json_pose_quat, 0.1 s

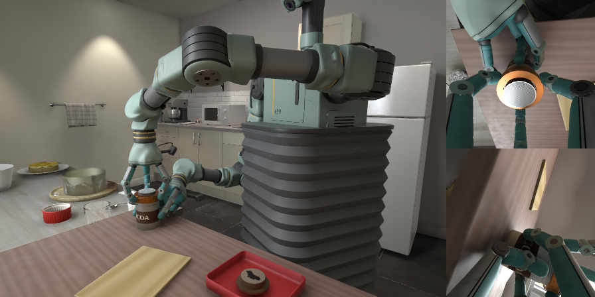R 473 -74 25, 50 79 -34, 46 9 89, 58, tips 0 29 102, 9 8 149, -61 34 146. L 504 -82 95, 0 -1 -100, -80 59 0, 65, tips 0 39 146, 36 -20 146, -35 -20 146. Base. Camera 578 672 341, -37 -92 -16, -93 37 0
{"right": {"position": [0.473, -0.074, 0.025], "rotation": [0.065, 0.360, 0.737, 0.569], "gripper": 0.058, "thumb": [0.000, 0.029, 0.102], "index": [0.009, 0.008, 0.149], "middle": [-0.061, 0.034, 0.146]}, "left": {"position": [0.504, -0.082, 0.095], "rotation": [0.002, 0.450, -0.893, 0.002], "gripper": 0.065, "thumb": [0.000, 0.039, 0.146], "index": [0.036, -0.020, 0.146], "middle": [-0.035, -0.020, 0.146]}, "base": [0.000, 0.000, 0.000]}

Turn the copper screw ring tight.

{"right": {"position": [0.473, -0.073, 0.025], "rotation": [0.064, 0.359, 0.737, 0.569], "gripper": 0.043, "index": [0.001, 0.008, 0.145], "middle": [-0.050, 0.029, 0.149]}, "left": {"position": [0.503, -0.082, 0.096], "rotation": [0.003, 0.449, -0.893, 0.003], "gripper": 0.064, "thumb": [0.000, 0.041, 0.146], "index": [0.037, -0.021, 0.146], "middle": [-0.036, -0.021, 0.146]}}
